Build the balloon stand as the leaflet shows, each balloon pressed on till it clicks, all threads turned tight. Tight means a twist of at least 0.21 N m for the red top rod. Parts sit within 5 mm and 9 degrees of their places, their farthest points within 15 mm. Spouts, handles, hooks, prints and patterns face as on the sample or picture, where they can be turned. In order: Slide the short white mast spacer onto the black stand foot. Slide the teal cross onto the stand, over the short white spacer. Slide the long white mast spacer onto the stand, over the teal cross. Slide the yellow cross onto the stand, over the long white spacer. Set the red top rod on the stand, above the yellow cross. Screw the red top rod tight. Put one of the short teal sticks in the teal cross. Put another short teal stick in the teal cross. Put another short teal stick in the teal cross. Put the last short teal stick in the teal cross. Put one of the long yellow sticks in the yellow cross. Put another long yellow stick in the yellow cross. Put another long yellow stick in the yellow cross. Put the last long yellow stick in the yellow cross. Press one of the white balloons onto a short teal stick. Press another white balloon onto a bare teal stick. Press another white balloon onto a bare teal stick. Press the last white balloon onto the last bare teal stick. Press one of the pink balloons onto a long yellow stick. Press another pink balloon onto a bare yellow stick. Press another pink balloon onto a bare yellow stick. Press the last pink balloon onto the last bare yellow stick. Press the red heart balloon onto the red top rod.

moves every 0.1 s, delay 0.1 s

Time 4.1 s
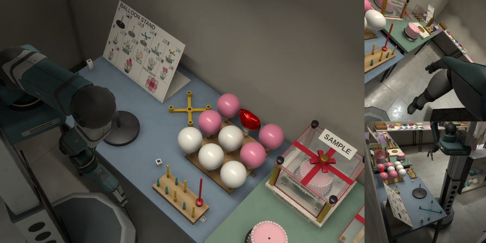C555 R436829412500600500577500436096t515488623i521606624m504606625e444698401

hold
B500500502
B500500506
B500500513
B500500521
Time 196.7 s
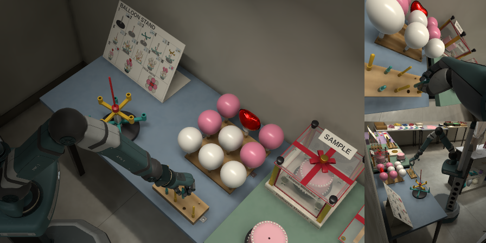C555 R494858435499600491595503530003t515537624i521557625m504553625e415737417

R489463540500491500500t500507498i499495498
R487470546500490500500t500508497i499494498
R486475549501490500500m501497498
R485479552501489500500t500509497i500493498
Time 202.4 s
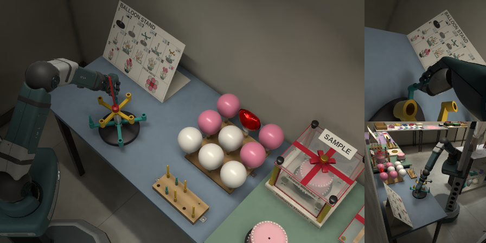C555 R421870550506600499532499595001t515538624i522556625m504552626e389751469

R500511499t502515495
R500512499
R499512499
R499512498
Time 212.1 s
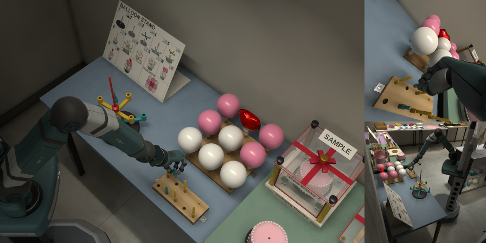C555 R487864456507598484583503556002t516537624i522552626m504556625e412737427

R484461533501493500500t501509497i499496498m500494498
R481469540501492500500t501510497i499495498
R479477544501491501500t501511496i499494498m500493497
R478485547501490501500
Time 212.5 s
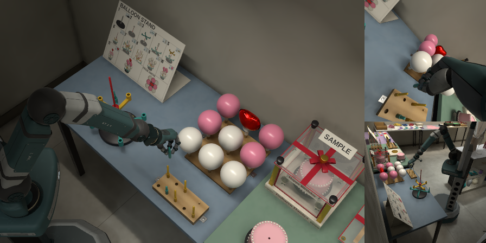C555 R480848471508599486576503565001t516537624i521551625m504556626e401731429

R476490549501490501500
R475495550501490500500
R476498551501490500500
R476502551501490501500
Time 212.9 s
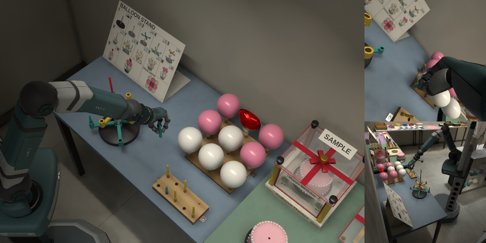C555 R471845491510599488566503575000t516538624i521550625m503556626e398731435

R475504551501490501500t499509497i499496498
R475507550501491501500
R475510549501492501500
R478516544501492500500
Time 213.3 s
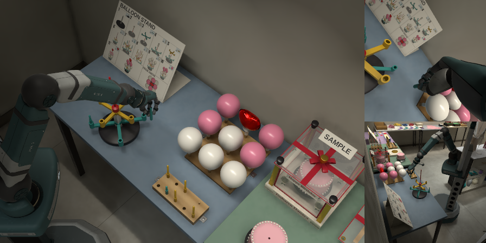C555 R461847512510599490554503584000t516538624i521550625m503556626e397736445

R481521537501494500500
R486526527501496500500
R490529518501497500500m501492496
R495525509
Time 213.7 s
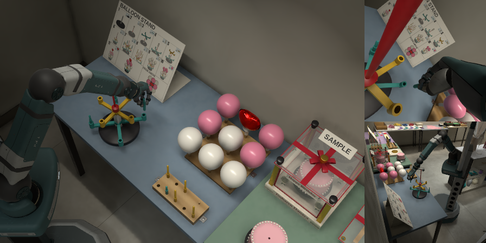C555 R454857526510599491547503588000t516538624i521550625m503556626e400743454

R498517503
R499509500
hold
hold
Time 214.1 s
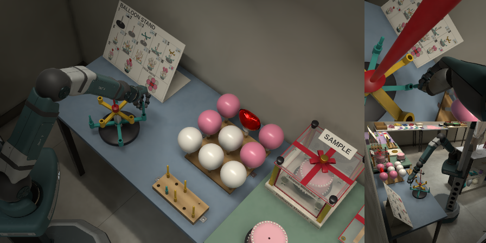C555 R453863528511599492546502589000t516538624i521550625m503556626e401745457

hold
R499503502499498499500
R498507503498496498500t498509497i500497499
R498508502
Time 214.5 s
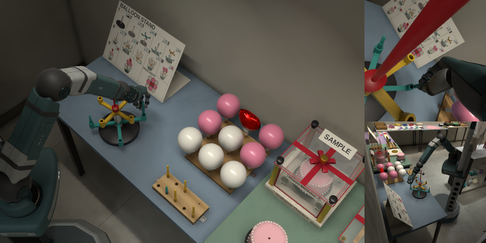C555 R453864528512599491544503590000t516538624i521550625m503556626e401746458

R499506500500499499500t498508498i500498500m501493497
R500505500t498506498m501494497
R500505500
R500505500
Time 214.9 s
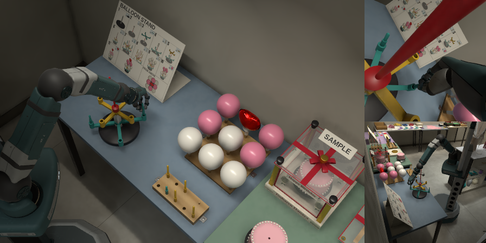C555 R453867528513599491543502590001t515537624i521550626m503556626e402748459

R500505500
hold
R500502499
Rt499509497m501493497
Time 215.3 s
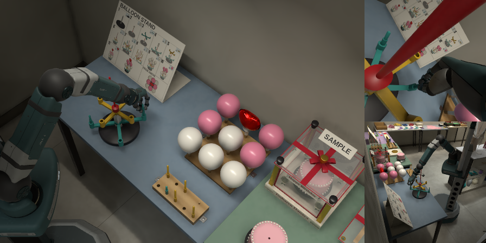C555 R453868528513599491543502590001t515537624i521550625m503556625e402748459

Rt499510497i500498499
R500502500t499512496i499496498m501492496
R500504500t500516494i499494497m501490495
R499507500
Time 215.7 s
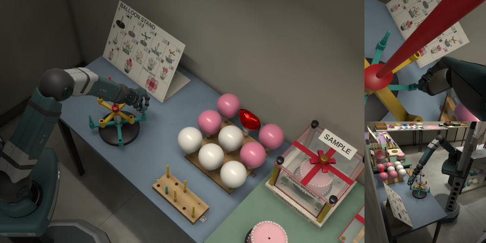C555 R453868528513599491543502590000t515538624i521549625m504556625e402749459

R499508500t500516494
R500509500
R500510499
R500511499t499516494
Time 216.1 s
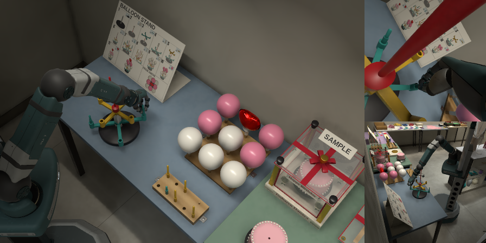C555 R453871529513599492543502590000t515538624i521549625m504556625e403750460

R499511500
R499511500
R500510500
R500510500
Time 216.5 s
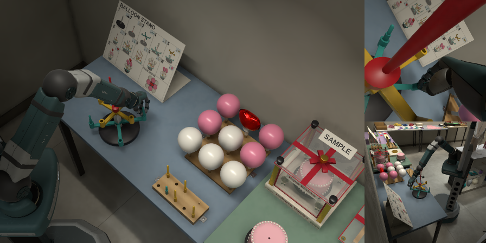C555 R453874529513599492543502590000t515538624i521549625m504556625e404752462

hold
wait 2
Rt499512496i500496499m501492496
R499504499t500504499i500499500m500497499
R499503499t500499500i500501500m500501500
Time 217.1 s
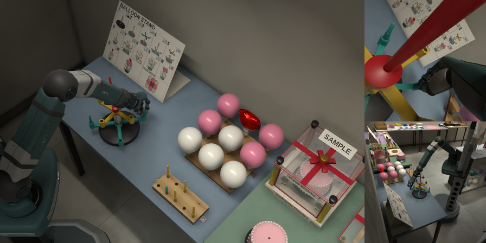C555 R453875529513599492543502590000t515538624i521549625m504556625e404752462

R500501500t500497500i500503500m500503500
R500496500t500495500i500506500m500505500
R500490500t500489500i500518500m500510499
R500480500t500492500i500519499m500507499
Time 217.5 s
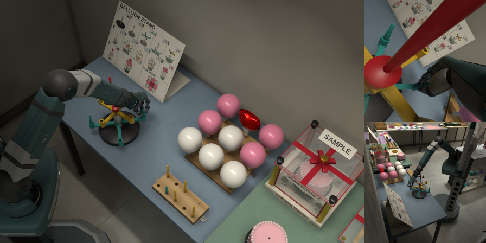C555 R453873529513599491543502590012t515532624i521556625m503562625e403751461

R500474500t500496500i500511500m501504500
R500477499i500502501
R500485499i500498501
R500493500m500499500
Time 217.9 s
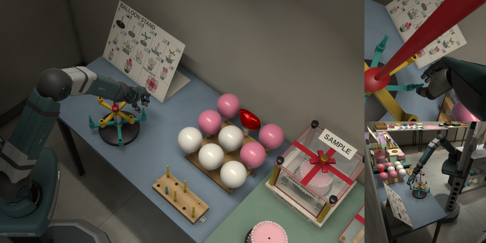C555 R453864528513599491543502590024t515528624i521567625m504566625e401746457

hold
hold
hold
R500493499
R500486498
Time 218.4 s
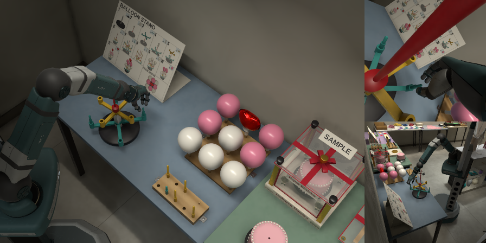C555 R453863528513599491543502590023t515528624i521566625m504566625e400745457

R502480493500502500500
R505478485500504501500
R509481473500507501500
R512487462501509502500
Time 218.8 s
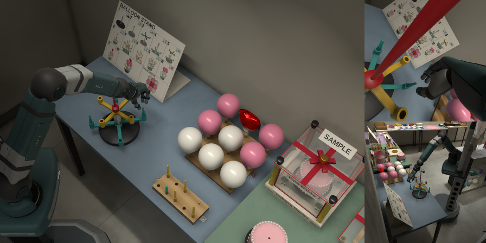C555 R454855524512599491546502589023t515528624i521566625m504566625e398739450

R516495453501512502500
R518501448501513502500
R518505447501514502500
R518506446501515502500
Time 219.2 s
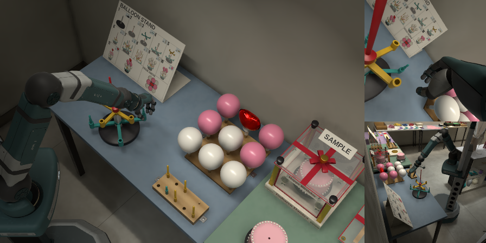C555 R460853504507599492561502579023t515528624i521566625m504566625e399735441

R519507446501515502500
R519508445501516502500
R519508445502516502500
R518508445502516502500
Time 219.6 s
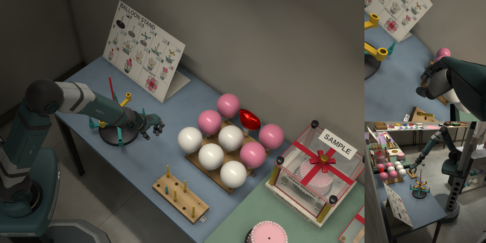C555 R467856482502600493578503563023t515528624i521566625m504566625e402733433

R519508445502516502500
R519510445501516501500
R518514446502516501500
R516518449502515501500
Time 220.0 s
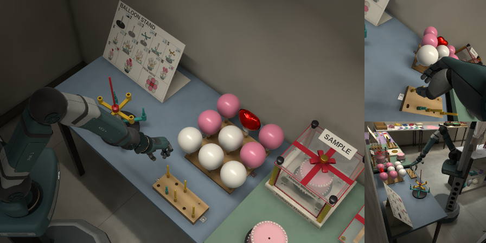C555 R474860459498600497590503542023t515528624i521566625m504566625e407734426

R513524458501512501500
R510528469501509501500
R506530482500505500500
R503529491500502500500
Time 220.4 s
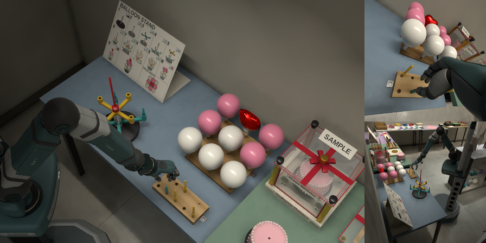C555 R479871444496600499596504527023t515528624i521566625m504566625e417740423

R501528496
R501527498
R500522499
R500516500
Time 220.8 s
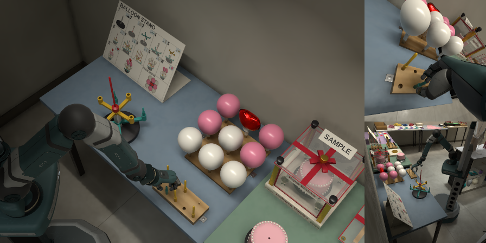C555 R479883443496600499597504526023t515528624i521566625m504566625e425748424

R500508500
R500503500
hold
hold
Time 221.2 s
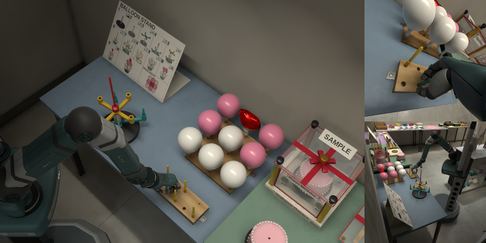C555 R480886443496600499597504526023t515528624i521566625m504566625e426749425

Rt500504500i500496500m500495500
hold
Rt500504500i500495500m500495500
Rt500503500i500495500m500495500
Rt500503500i500495500m500495500
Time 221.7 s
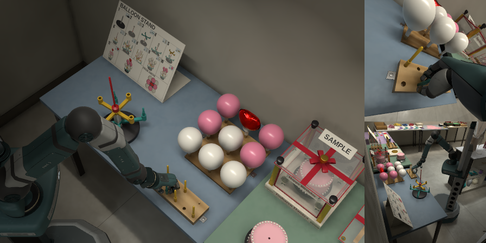C555 R479886443496600499597504526014t515532624i521561625m504560625e426749425

Rt500503500i500495500m500495500
Rt500504500i500495500m500495500
Ri500495500m500495500
Rt500501499i500499499m500499499
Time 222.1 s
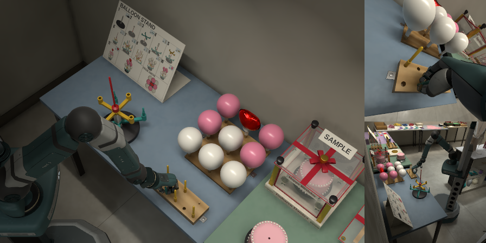C555 R480886443496600499597504526006t516535624i521556626m504555626e426749425

Rt500505498i500497498m500499498
Rt500510497i499495497m500498498
Ri499494498
hold
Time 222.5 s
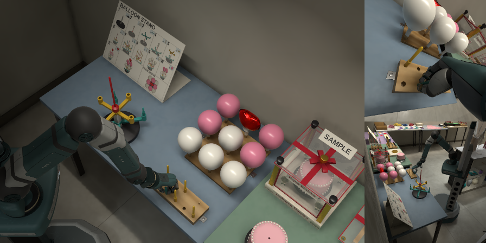C555 R480886443496600499597504526004t515536624i521555625m504555625e426749425

Rm500496498
Rt501506498i500495498m500497499
Rt501505499i500496499
hold
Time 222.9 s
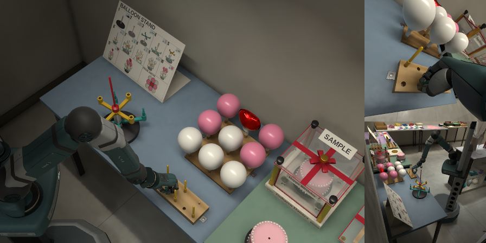C555 R480886443496600499597504526003t515536624i521555625m504555625e426749425

hold
R500494499t500506498
R500487499
R500481500
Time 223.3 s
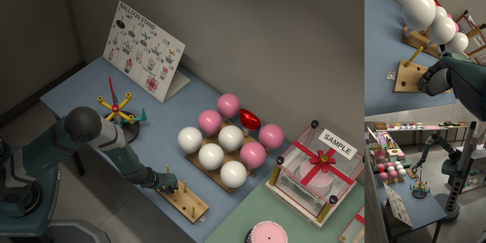C555 R480884443496600499597504526004t516536624i521555625m504554625e424747424

R499478501
R496473505500498500500
R490469510500497500500
R482468519500494500500
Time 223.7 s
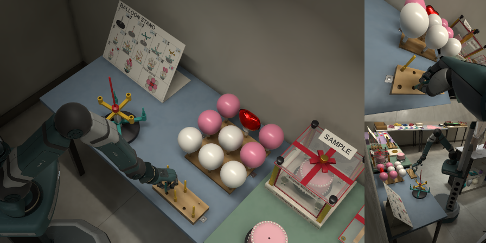C555 R478874444497600499596503527004t516536624i521555625m504554625e416739423

R474471528500491500500
R468476534500489500500
R465480538500487500500t500507498i500495498
R463484541500486500500t500508497
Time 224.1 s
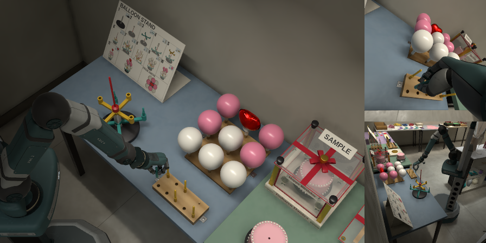C555 R467862456498600498592503540003t516536624i521555625m504554625e402731426

R463486542500486500500i499494497m501497498
R462487542500485500500t500509497i499494498m501495498
R461487543500485500500
R460488543500485500500
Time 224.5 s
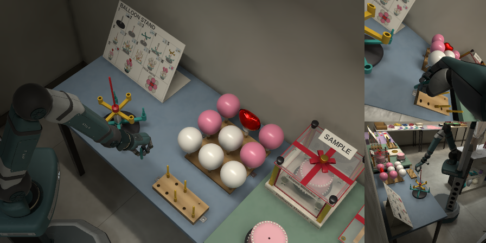C555 R452856473499600497581503559003t515536624i521554625m504554625e392727429

R461491543500485500500
R464498539500486500500
R468506535501488500500
R476514527501491500500
